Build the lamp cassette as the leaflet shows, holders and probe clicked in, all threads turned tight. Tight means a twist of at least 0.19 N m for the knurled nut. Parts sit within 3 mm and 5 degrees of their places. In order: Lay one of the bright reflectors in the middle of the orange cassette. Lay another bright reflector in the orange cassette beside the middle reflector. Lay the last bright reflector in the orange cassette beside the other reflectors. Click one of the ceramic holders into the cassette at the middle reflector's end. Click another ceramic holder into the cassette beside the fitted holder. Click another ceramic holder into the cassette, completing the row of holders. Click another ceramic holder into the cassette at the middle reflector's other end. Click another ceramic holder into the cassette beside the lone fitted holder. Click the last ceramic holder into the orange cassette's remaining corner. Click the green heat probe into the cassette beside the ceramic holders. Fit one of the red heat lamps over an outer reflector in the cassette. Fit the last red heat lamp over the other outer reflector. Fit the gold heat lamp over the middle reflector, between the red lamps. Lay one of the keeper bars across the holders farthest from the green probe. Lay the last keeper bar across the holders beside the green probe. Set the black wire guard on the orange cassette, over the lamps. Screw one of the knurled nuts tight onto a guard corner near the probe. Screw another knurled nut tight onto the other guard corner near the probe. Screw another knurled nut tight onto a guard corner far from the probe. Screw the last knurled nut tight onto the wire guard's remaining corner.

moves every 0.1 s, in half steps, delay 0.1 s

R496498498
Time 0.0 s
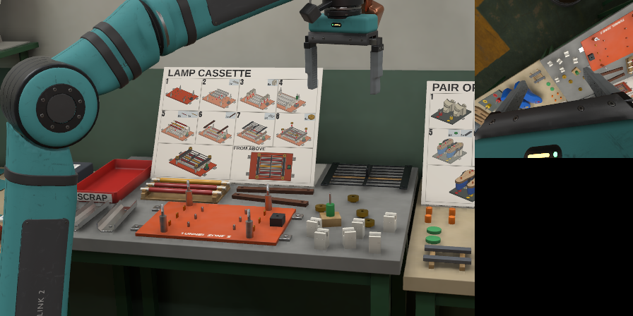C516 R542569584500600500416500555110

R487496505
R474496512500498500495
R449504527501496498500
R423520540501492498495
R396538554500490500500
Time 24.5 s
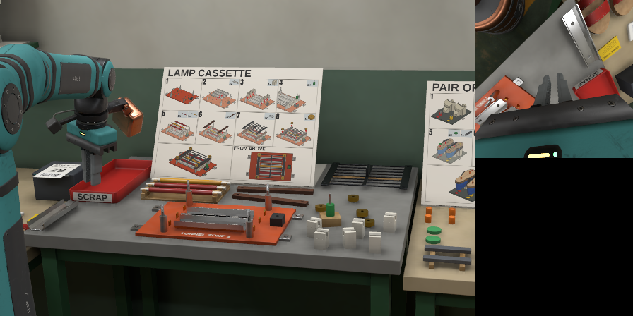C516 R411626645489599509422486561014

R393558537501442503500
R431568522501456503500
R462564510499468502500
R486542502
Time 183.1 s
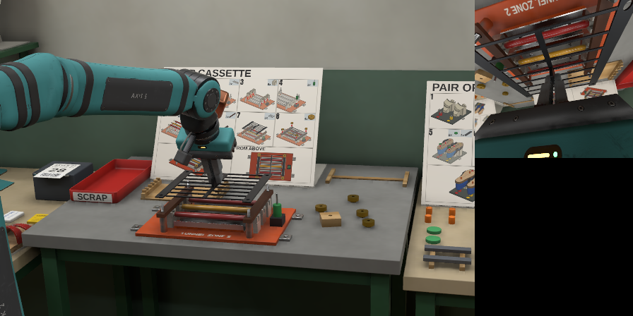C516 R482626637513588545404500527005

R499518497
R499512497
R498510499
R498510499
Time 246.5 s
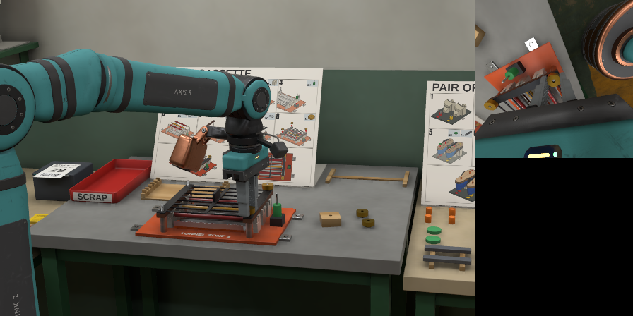C516 R498634611500600500437500423023

R500496496501644498500
R500496496500644500500
R500496496500644500500
R498496495500644500500
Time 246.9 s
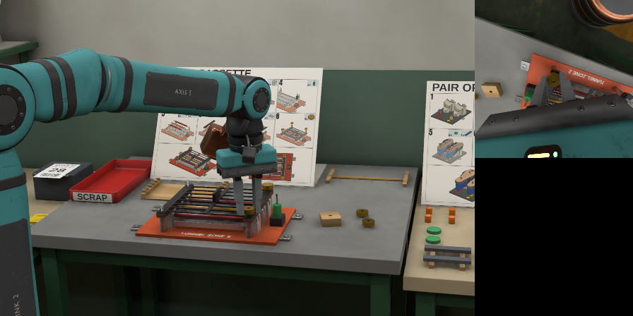C516 R498634611500600500401500490023

R498496495500644500500
R498496495500646500500
R498496495500646500500
R497496496500646500500
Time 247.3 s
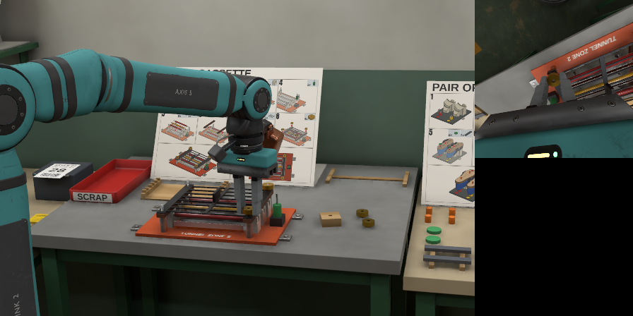C516 R499634611500600500423500563023

R495496496500644500500
R495496496500644500500
R495496496500644500500
R495496496500644500500
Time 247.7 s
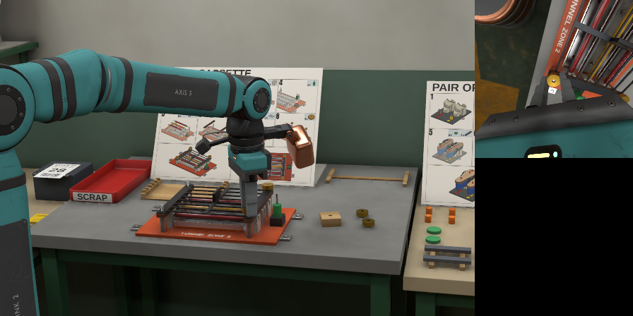C516 R499634611500600501490499599023

R495496496500644500500
R495496497499644502500
R496496498499644502500
R496496498499644502500
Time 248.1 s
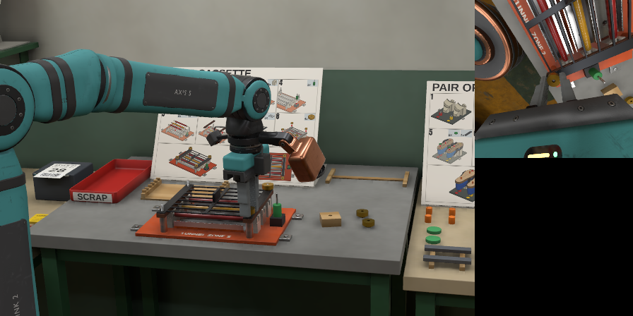C516 R499634610501600500563499578023

R496496498500644500500
R496496498500644500500
R496496498502644501500
R496496498502644501500
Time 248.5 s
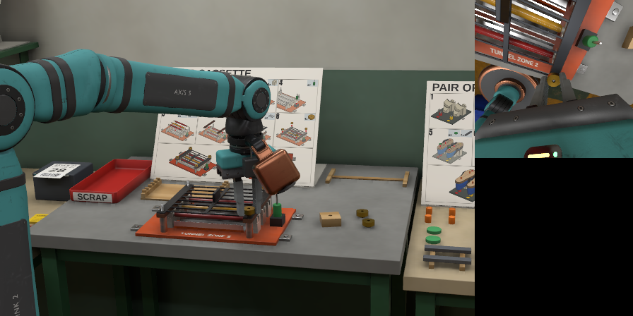C516 R498634610501600500598500520023

R498496499502636501500
R498496499500600500500
hold
R498496499500522500500
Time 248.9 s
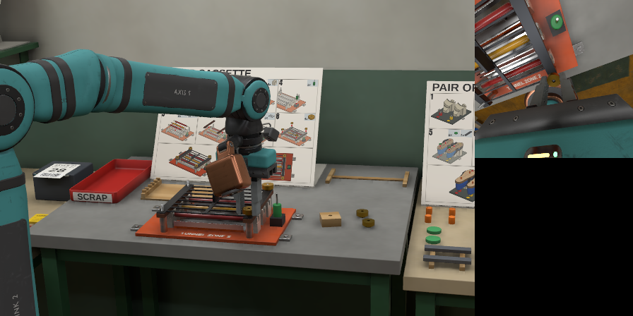C516 R498634610500600500587499451023

R498496499500506500511
hold
hold
hold
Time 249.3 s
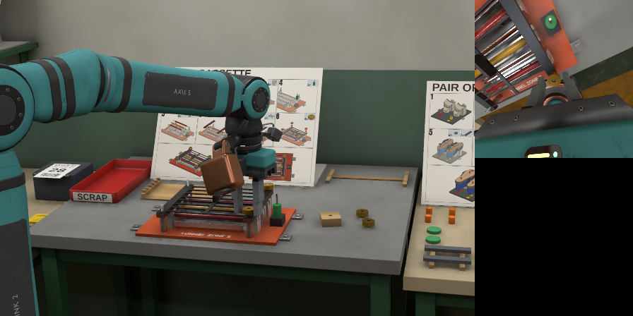C516 R498634610500600500586500449034

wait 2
R498498499500486500500
R498500499500464500500
R498500499500426500500
R498500499500392500500
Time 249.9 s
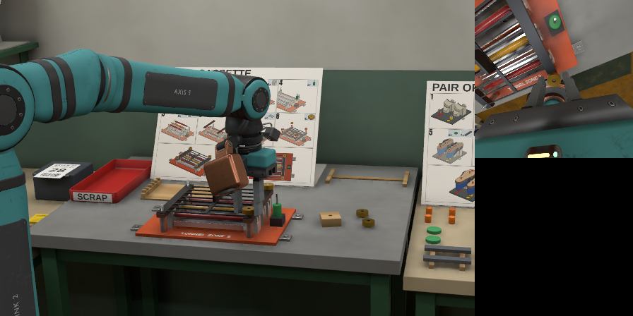C516 R498634610500600500591500458034

R499498497500366500500
R499498497500354500500
R499498497500350500500
R498498499500350500500
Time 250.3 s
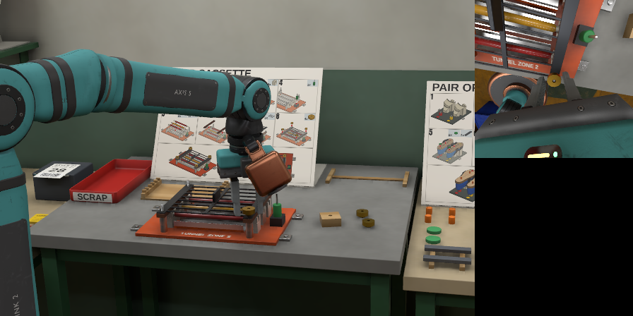C516 R498635610500600500593500537034

R498498499500350500500
R498496499501350498500
R498496499501350498500
R498496499501350498500
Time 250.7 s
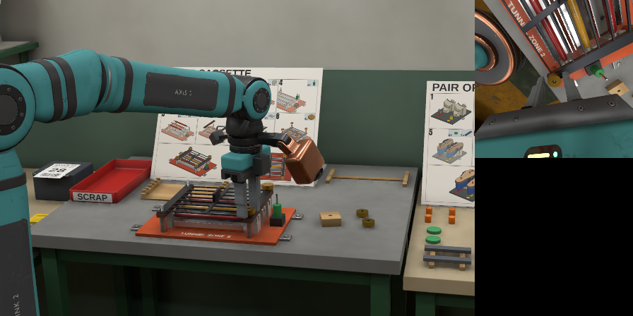C516 R498634610500600500536500593034

R498498499500350500500
R499498497500350500500
R499498497500350500500
R499498497500350500500
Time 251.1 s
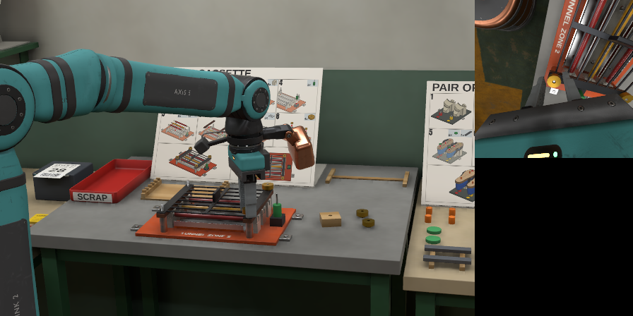C516 R498634610500600499456501590034

R498498499500350500500
R500498500500350500500
R500498500499350502500
R499498497499350502500
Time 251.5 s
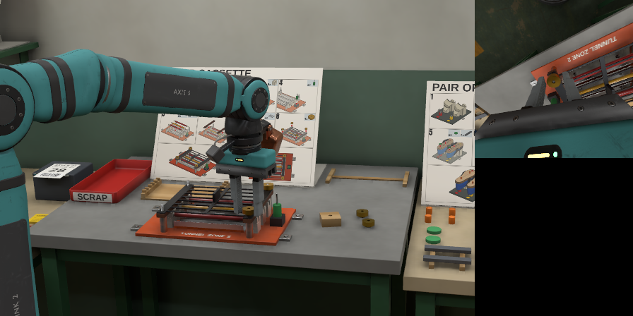C516 R498634610501600500404501529034

R499498497499350502500
R499498497502350501500
R498498499502352501500
R498498499500352500500
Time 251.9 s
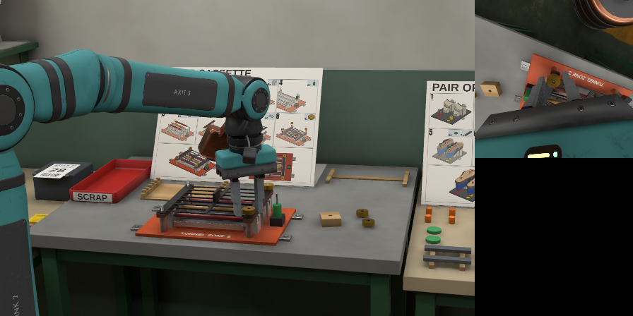C516 R498634610501600500414501449034

R498498499498350499500
R498498499498350499500
R498498499497350501500
R500498500499358502500
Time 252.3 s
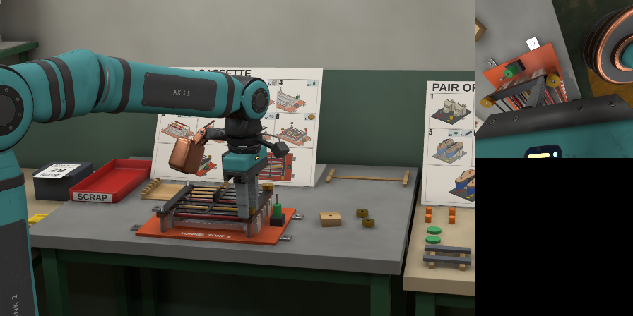C516 R498634610501600500478500402034

R500498500499396502500
R500498500500440500500
hold
hold
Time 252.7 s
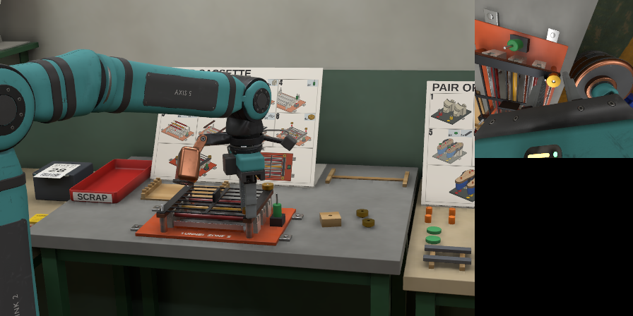C516 R498635610500600500524500403034

hold
hold
R499498497500500500466
hold
hold
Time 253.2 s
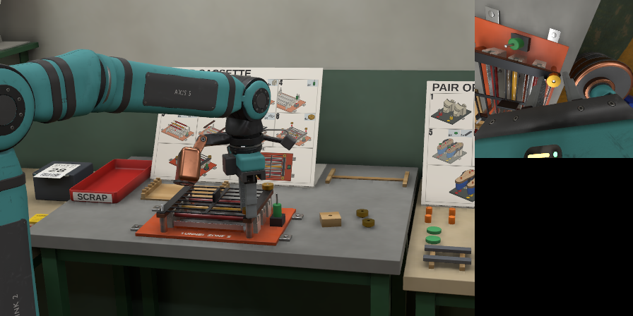C516 R498635610500600500524500403028

hold
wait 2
R499496497500544500500
R499496497500588500500
R499496497500626500500
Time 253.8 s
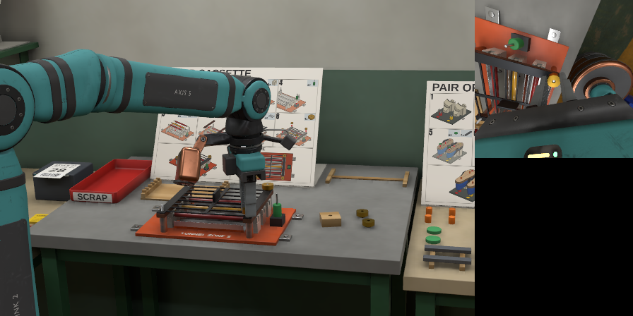C516 R498635610500600500515500401023

R499496497500638500500
R499496497500642500500
R499496497500644500500
R497496496500644500500
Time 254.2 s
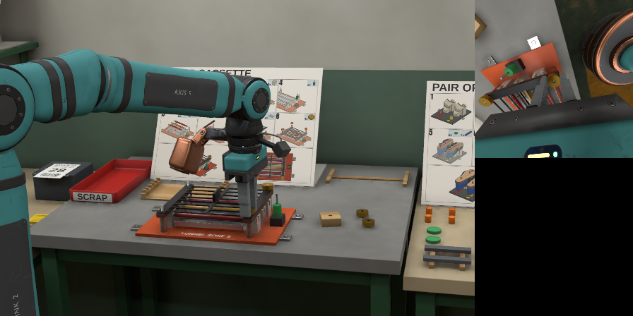C516 R498635611500600500445500417023

R497496496500644500500
R497496496500644500500
R497496496500644500500
R497496496500646500500
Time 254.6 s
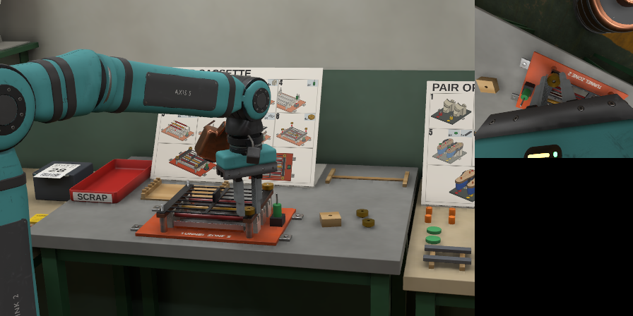C516 R498635611500600500404500470023

R497496496500646500500
R497496496500644500500
R497496496501644498500
R497496496501644498500
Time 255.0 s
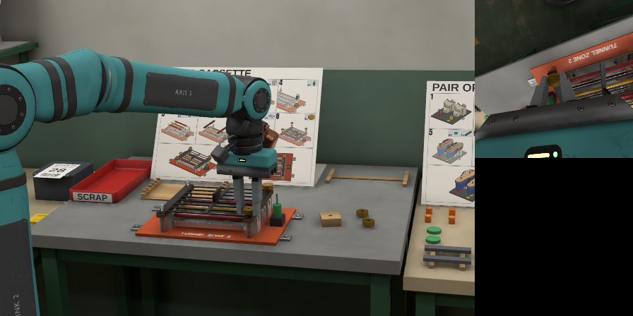C516 R498635611500600500417500555023

R497496496501644498500
R497496496500644500500
R497496496500644500500
R497496496500646500500
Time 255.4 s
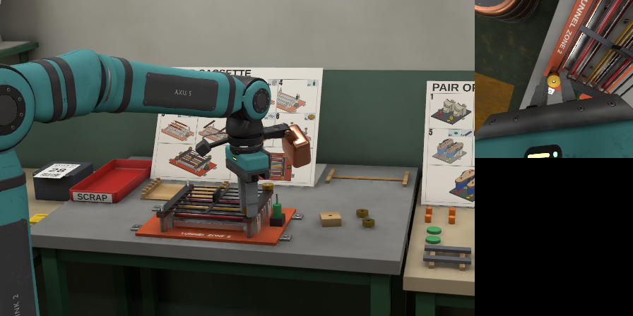C516 R498635611500600500470500596023

R497496496500646500500
R497496496500644500500
R497496496500644500500
R497496496500644500500
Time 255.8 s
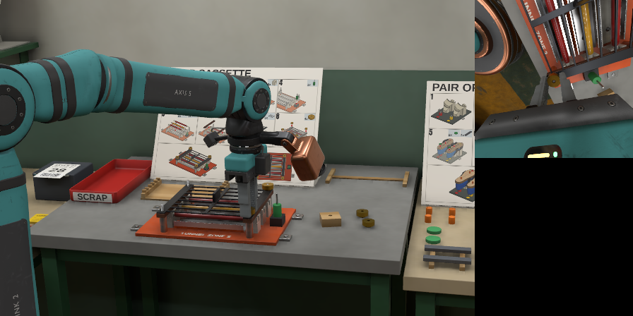C516 R498635610500600500555500583023

R497496496500644500500
R497496496500644500500
R497496496500644500500
R497496496500644500500
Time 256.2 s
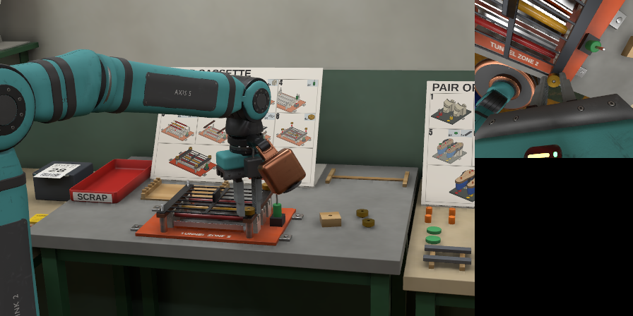C516 R498635610500600500598500520023

R497496496500638500500
R497496496500602500500
hold
hold
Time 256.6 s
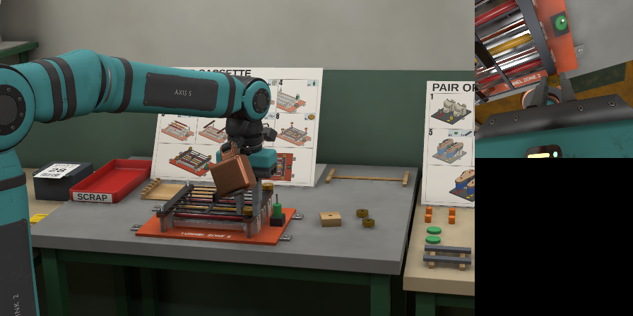C516 R498635610500600500589500454023

R499496497500508500511
hold
hold
R498498499
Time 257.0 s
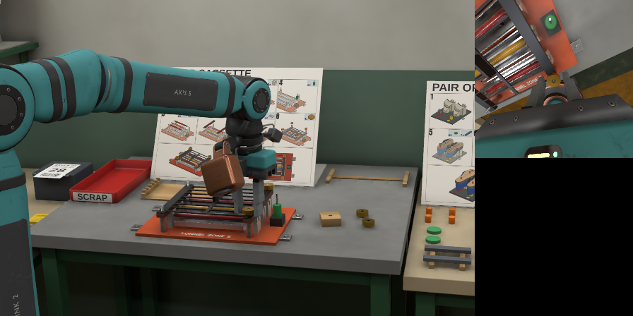C516 R498634610500600500586500448034

hold
hold
R498498499500484500500
R498498499500464500500
R498498499500426500500
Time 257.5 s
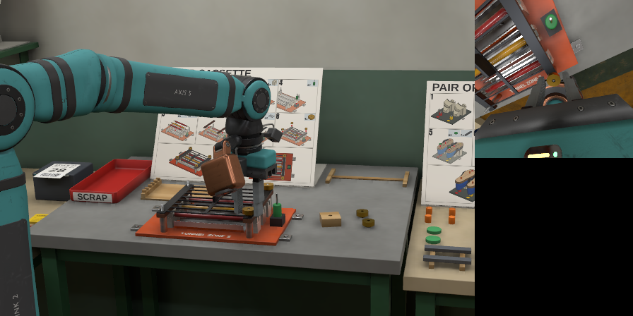C516 R498635610500600500587500451034

R498498499500392500500
R498498499500366500500
R498498499500354500500
R498498499500350500500
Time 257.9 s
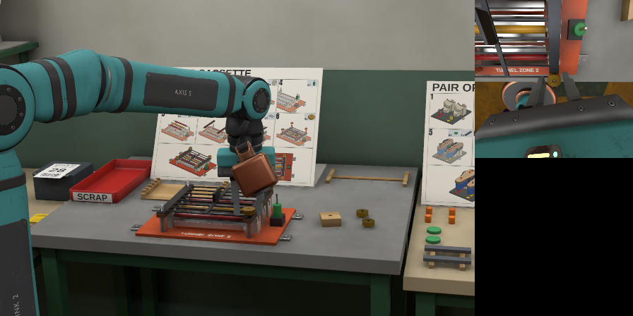C516 R498635610500600500599500516034

R498498499501350498500
R499498497501350498500
R499498497501350498500
R499498497500350500500
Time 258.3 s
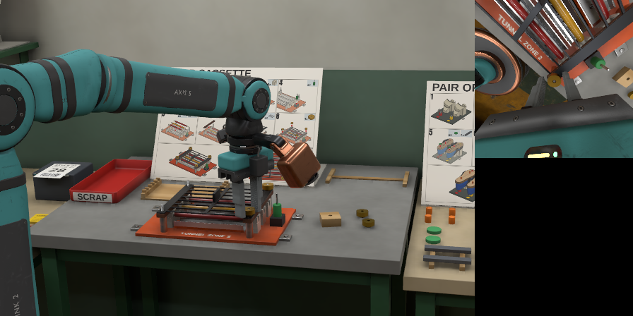C516 R498635610500600500555500584034

R498498499500350500500
R498498499500350500500
R498498499500350500500
R499498497500350500500
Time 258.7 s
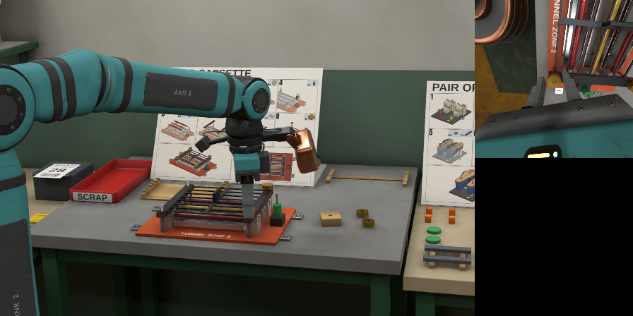C516 R498635610500600499476501597034

R499498497502350501500
R499498497502350501500
R498498499502350501500
R500498500500350500500
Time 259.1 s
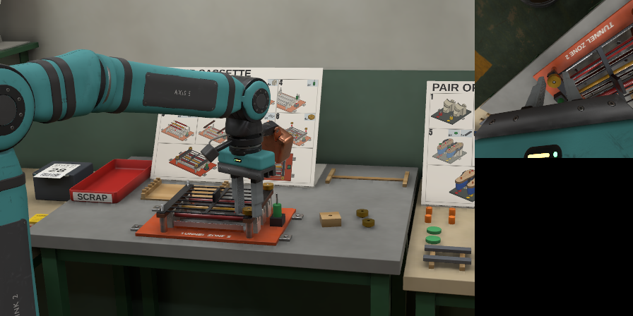C516 R498635610500600500418500557034

R500498500500350500500
R500498500500350500500
R498496499500350500500
R498496499500350500500
